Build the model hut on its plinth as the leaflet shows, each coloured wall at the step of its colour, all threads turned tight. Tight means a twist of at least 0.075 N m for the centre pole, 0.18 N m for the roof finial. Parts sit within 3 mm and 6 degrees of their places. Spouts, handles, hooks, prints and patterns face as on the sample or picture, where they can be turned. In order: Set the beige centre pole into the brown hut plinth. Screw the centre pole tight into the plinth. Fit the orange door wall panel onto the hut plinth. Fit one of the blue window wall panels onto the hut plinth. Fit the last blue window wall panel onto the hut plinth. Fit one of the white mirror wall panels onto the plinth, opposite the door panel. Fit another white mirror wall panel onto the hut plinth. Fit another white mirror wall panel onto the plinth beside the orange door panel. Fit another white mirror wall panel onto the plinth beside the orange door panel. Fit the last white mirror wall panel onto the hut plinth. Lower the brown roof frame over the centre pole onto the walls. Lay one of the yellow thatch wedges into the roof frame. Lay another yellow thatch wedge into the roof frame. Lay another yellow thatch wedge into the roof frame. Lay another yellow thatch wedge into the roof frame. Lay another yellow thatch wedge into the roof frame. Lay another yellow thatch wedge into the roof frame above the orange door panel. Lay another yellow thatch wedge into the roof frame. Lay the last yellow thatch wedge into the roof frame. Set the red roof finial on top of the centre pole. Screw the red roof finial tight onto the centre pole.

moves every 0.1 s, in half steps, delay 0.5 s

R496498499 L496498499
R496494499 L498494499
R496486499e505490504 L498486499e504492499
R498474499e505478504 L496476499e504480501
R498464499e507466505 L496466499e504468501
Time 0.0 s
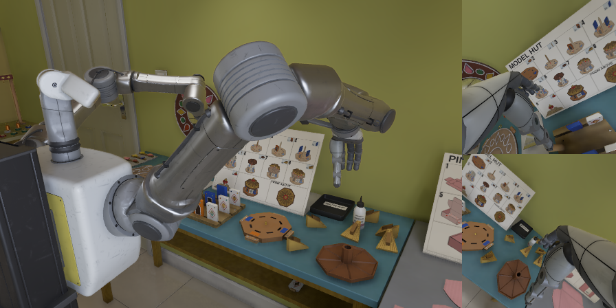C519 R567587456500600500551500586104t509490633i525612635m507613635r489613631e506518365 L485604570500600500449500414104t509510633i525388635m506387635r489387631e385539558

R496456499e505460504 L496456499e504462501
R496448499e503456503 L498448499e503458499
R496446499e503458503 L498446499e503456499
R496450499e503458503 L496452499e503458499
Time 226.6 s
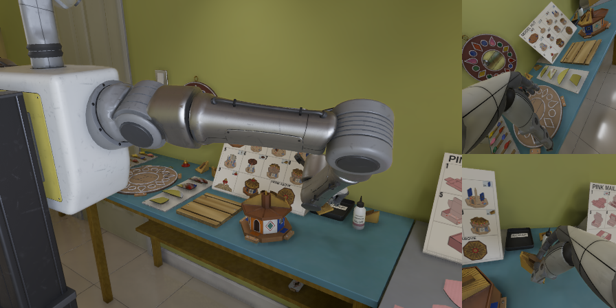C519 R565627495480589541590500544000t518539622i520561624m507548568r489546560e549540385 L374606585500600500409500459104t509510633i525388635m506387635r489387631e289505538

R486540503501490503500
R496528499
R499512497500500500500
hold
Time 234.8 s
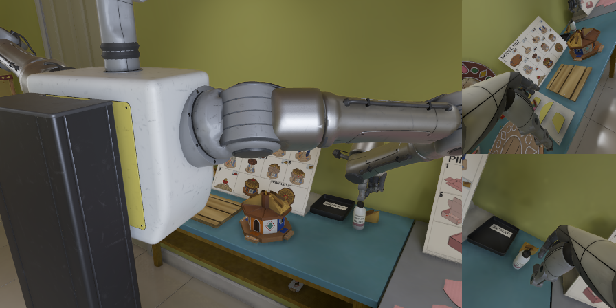C519 R606629502495600504570501572006t517535622i518567623m507547579r489544571e600541399 L421606557500600500409500459104t509510633i525388635m506387635r489387631e336505509

R501522496
R499508496
hold
hold
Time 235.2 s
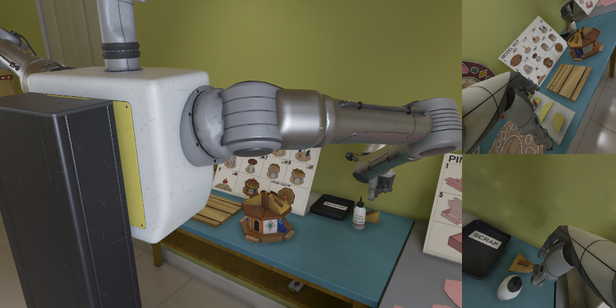C519 R620638517494600504569501572007t517534622i518567624m507547580r489544572e596548415 L421606557500600500409500459104t509510633i525388635m506387635r489387631e336505509

R497512501
R497524503
R494532504
R492530504
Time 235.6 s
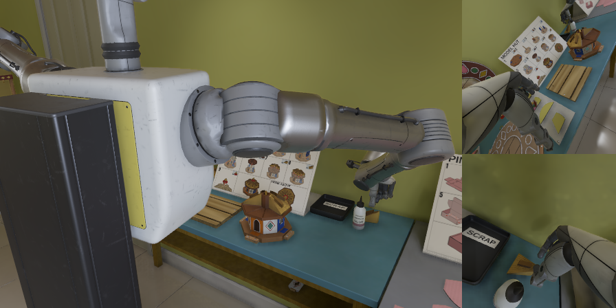C519 R621643518495600505570500572007t517534622i518567624m507547580r489544572e594552418 L421606557500600500409500459104t509510633i525388635m506387635r489387631e336505509

R495524502
R495518502
Re493506512
hold
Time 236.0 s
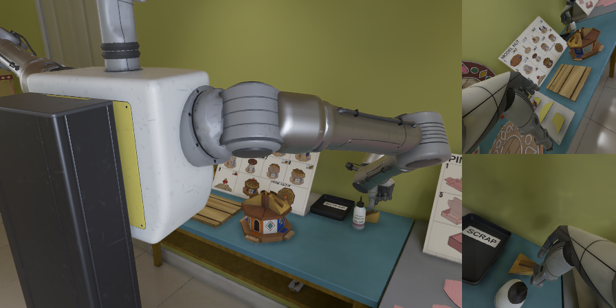C519 R621645518495600505570500572007t517534622i518567624m507547580r489544572e593555419 L421606557500600500409500459104t509510633i525388635m506387635r489387631e336505509

R499498497
hold
Rt500502500i500498500
Rt501505500i500495500
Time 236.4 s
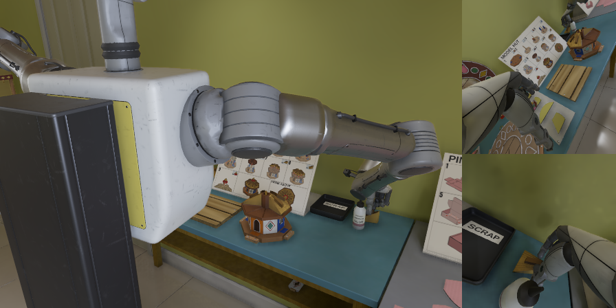C519 R620652520495600505570500572007t517534622i518567624m507547580r489544572e591559421 L421606557500600500409500459104t509510633i525388635m506387635r489387631e336505509

Rt501505500
Rt501505500i501495500
Rt501505500i501495500
Rt500503499i500497499r500500499
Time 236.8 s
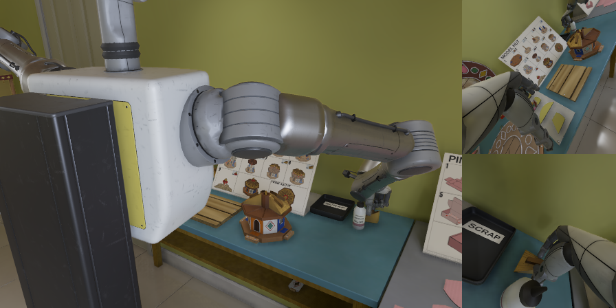C519 R620652520495600505570500572007t517534622i518567624m507547580r489544572e591559421 L421606557500600500409500459104t509510633i525388635m506387635r489387631e336505509

Rt501506497i501494496m500500497r500500497
Rt501509496i502491495
Rt501509496m500500496r500500497
Rt501509497m500500497r500500497
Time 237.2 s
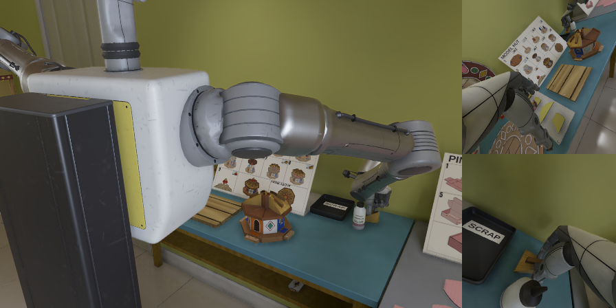C519 R620652520495600505570500572001t518538623i519564624m507547580r489544572e591559421 L421606557500600500409500459104t509510633i525388635m506387635r489387631e336505509

R499494497t501509497m500500497r500500497
R501480498t501509497m500500497r500500497
R501462498
R499442497t501508497m500500497r500501497
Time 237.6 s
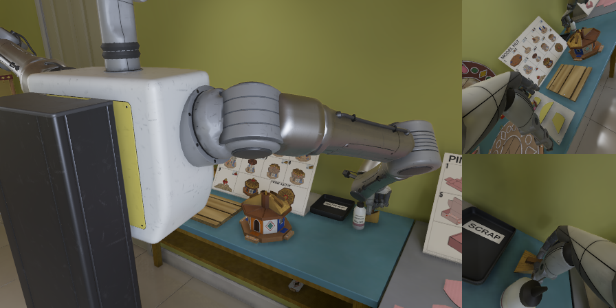C519 R620653520495600505570500572000t518540622i519562624m507547578r489544569e591559421 L421606557500600500409500459104t509510633i525388635m506387635r489387631e336505509

R497426497
R489414496500496500500t501508497m500500497r500501497e517438489
R477406494500488500500e517428483
R453408489500476500500m500501498r500501498e516428478
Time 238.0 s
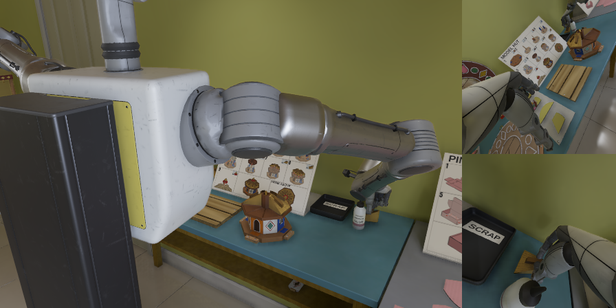C519 R620651520495600505570500572000t518540622i520562624m507547574r489544566e591558421 L421606557500600500409500459104t509510633i525388635m506387635r489387631e336505509

R427418484499466502500
R405444481499456502500
R392466480499448502500
R387482478497446501500
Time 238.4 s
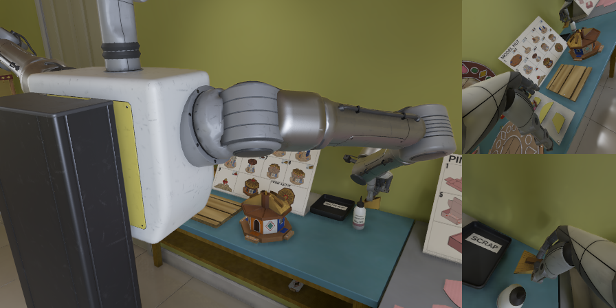C519 R619636520496600505569499572000t518540622i520562624m507547571r489545562e595548417 L421606557500600500409500459104t509510633i525388635m506387635r489387631e336505509

R384488480497444501500
R384488480499444502500e497468509
R385490478499444504500
R383490477499446504500
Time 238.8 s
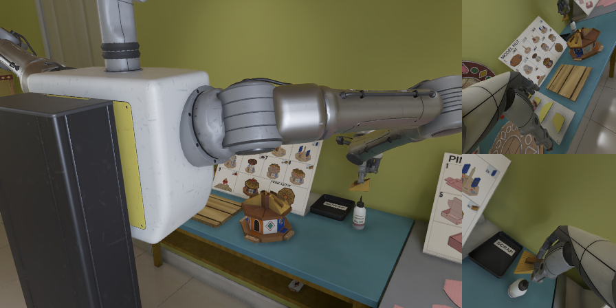C519 R605620517495600505550499587000t518540622i520562624m507548569r489546560e598534410 L421606557500600500409500459104t509510633i525388635m506387635r489387631e336505509

R382490479499446502500
R382490479499444502500
R382488479497444501500
R382488479497444501500e467438573
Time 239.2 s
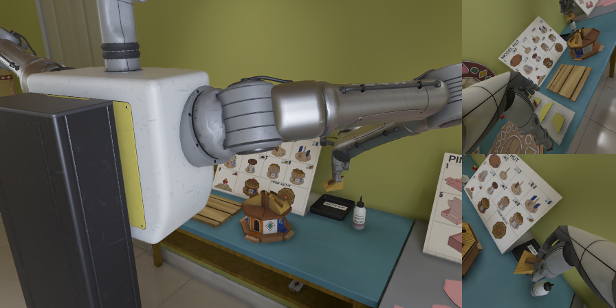C519 R584617513494600502517499599000t518540622i520562624m507548569r489546560e599529408 L421606557500600500409500459104t509510633i525388635m506387635r489387631e336505509

R382490479499444502500e457432584
R382494479499444502500
R387502478497448501500
R411528483497458501500
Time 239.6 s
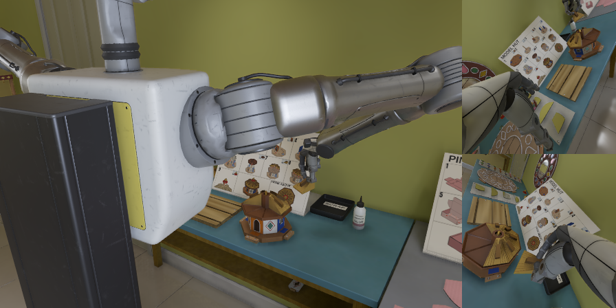C519 R556614508494600499472500596000t518540622i520562624m507548569r489546560e597522413 L421606557500600500409500459104t509510633i525388635m506387635r489387631e336505509

R439552487500472500500
R470556489500486500500
R492542493
R498522495
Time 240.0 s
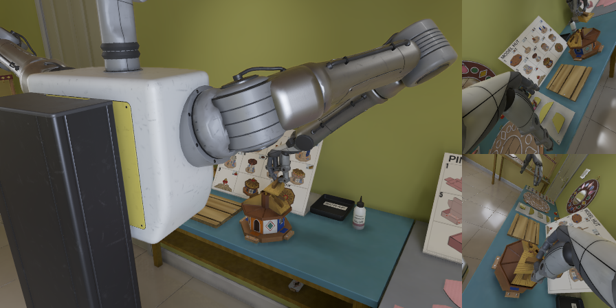C519 R534613505495600496440500580000t518540622i520562624m507548569r489546560e589510428 L421606557500600500409500459104t509510633i525388635m506387635r489387631e336505509

hold
hold
hold
hold
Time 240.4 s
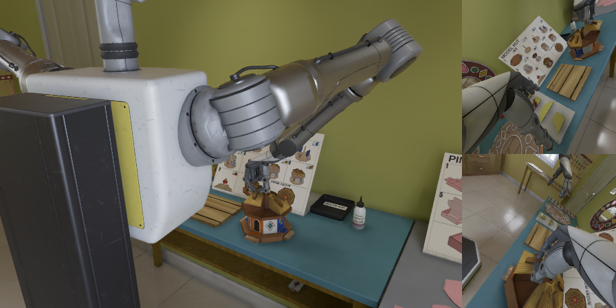C519 R518621502497600494421501561000t518540622i520562624m507548569r489546560e583512441 L420606557500600500409500459104t509510633i525388635m506387635r489387631e336505509

hold
R501498496
R502498494
hold
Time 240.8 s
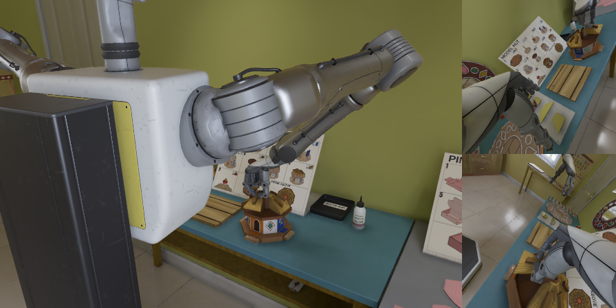C519 R517624501496600494421501561000t518540622i520562624m507548569r489546560e584516441 L421606557500600500409500459104t509510633i525388635m506387635r489387631e336505509

hold
hold
R499502497501502503500
R499504497503504503500
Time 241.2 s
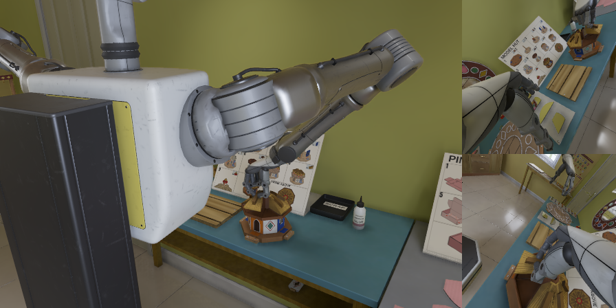C519 R517624501496600494421501561000t518540622i520562624m507548569r489546560e584516441 L421606557500600500409500459104t509510633i525388635m506387635r489387631e336505509

R501504498504506501500
R503504499504508501500
R504508501503508503500
R505512504503506503500
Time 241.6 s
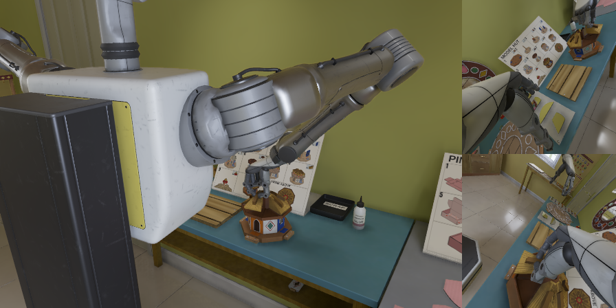C519 R518624501496600494421501561000t518540622i520562624m507548569r489546560e584515440 L421606557500600500409500459104t509510633i525388635m506387635r489387631e336505509

R507518509t503508498m500501499r500501500
R510522512
R506520506t503508498
R504516501t503508497
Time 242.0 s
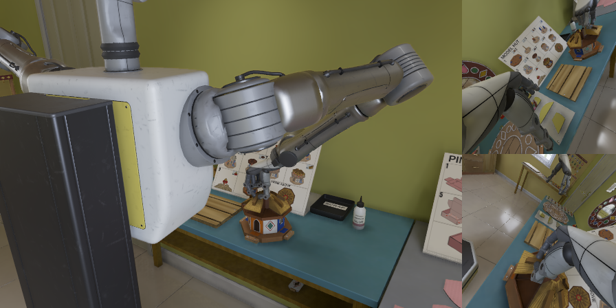C519 R518625502494600496424498565000t518540622i520562624m507548569r489546560e588523436 L421606557500600500409500459104t509510633i525388635m506387635r489387631e336505509

Rt503508497
Rt503508497
Rt503508498
Rt503508498
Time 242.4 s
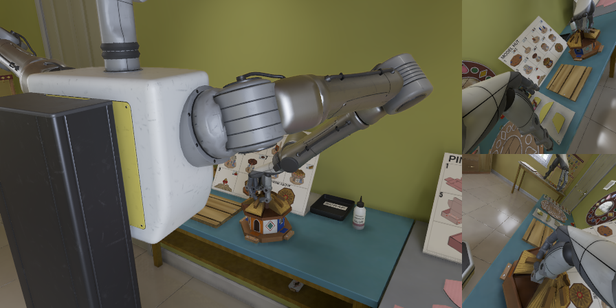C519 R519629504493600497425497566000t518540622i520562624m507549568r489546560e588528436 L421606557500600500409500459104t509510633i525388635m506387635r489387631e336505509

Rt503508498
Rt503508497 Li499500500m500507500r500502500
Rt503508497 Li496500500m499528494r499521500
Rt503508497 Li493500500m499553474r499555485
Rt503508498 Li493500500m500553452r500562458
Rt503508498 Lm501531459r501540444
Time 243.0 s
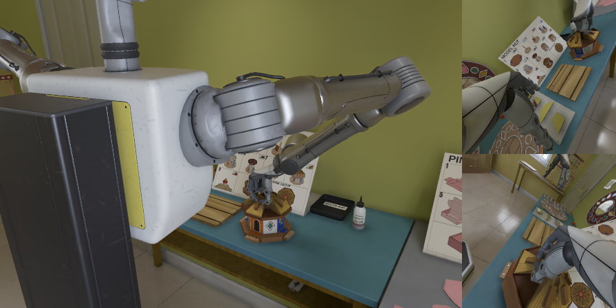C519 R519631505493600497425497566000t518540622i520562624m507549568r489547560e588529436 L421606557500600500409500459104t509510633i525388635m506387635r489387631e336505509

Rt504508498 Lm501510478r502513459
Rt504508497 Lm501502492
Rt504508497 Lm500501494
Rt504508497
